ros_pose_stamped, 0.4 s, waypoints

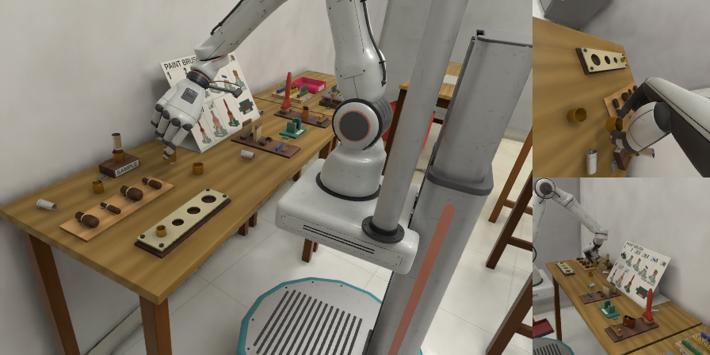R 542 125 80, 40 17 -90, -40 92 -1, 18, tips 21 39 176, 21 92 178, 10 64 89, -15 60 80, -31 59 73. Base. Camera -88 844 535, 36 -79 -49, -89 -45 8
pose: {position: {x: 0.5422, y: 0.1255, z: 0.0804}, orientation: {x: -0.201, y: 0.954, z: 0.043, w: 0.217}}
gripper: {position: 0.0182}
thumb: {thumb_x: 0.0212, thumb_y: 0.0388, thumb_z: 0.1763}
index: {index_x: 0.0215, index_y: 0.0922, index_z: 0.1777}
middle: {middle_x: 0.0096, middle_y: 0.0644, middle_z: 0.0890}
ring: {ring_x: -0.0145, ring_y: 0.0602, ring_z: 0.0801}
little: {little_x: -0.0311, little_y: 0.0592, little_z: 0.0727}
base: {forward: 0.0000, left: 0.0000, turn_left: 0.000}

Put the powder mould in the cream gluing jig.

pose: {position: {x: 0.4227, y: 0.1712, z: 0.0808}, orientation: {x: -0.411, y: 0.886, z: 0.089, w: 0.194}}
gripper: {position: 0.0031}
thumb: {thumb_x: 0.0225, thumb_y: 0.0479, thumb_z: 0.1742}
index: {index_x: 0.0227, index_y: 0.0831, index_z: 0.1756}
middle: {middle_x: 0.0096, middle_y: 0.0645, middle_z: 0.0891}
ring: {ring_x: -0.0148, ring_y: 0.0600, ring_z: 0.0803}
little: {little_x: -0.0305, little_y: 0.0591, little_z: 0.0727}
base: {forward: -0.0001, left: 0.0001, turn_left: 0.000}
